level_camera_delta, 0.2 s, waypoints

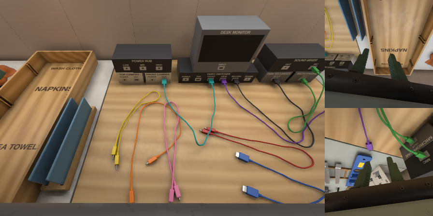R 650 326 359, 38 87 31, -64 0 77, 37. L -389 195 251, 7 96 26, -96 0 26, 45. Base. Head 0 53. Camera 431, 0 80 60, 100 0 0

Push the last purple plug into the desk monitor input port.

R537512498500509499500 L500501500 B500500500 E500499
